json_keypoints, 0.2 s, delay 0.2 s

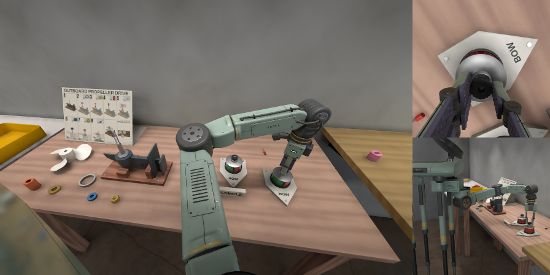R 737 -25 96, 0 0 -100, -99 11 0, 27. Base. Camera 230 44 560, 68 40 -61, 51 -86 0
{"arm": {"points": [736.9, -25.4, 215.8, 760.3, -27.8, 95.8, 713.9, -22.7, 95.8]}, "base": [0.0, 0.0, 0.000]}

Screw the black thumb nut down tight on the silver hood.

{"arm": {"points": [739.1, -26.0, 214.7, 748.8, -44.7, 94.7, 729.9, -7.2, 94.7]}, "base": [-0.1, 0.0, 0.000]}
